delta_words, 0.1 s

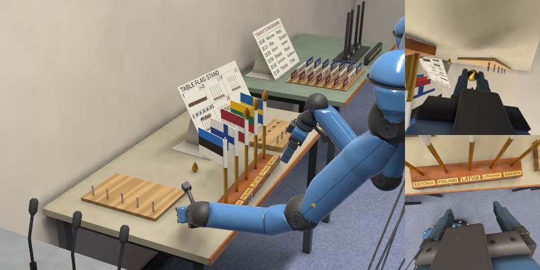R 301 911 1931, -33 90 28, 38 -15 91, 94. L -65 1030 1715, -28 47 84, -95 -1 -32, 23. Base. Camera 1865, 0 40 92, 100 1 0

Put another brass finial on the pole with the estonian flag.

R right 0 L right 3 up 31 away 4 tipnear 6 cw 1 tipleft 3 close 23 B500500500
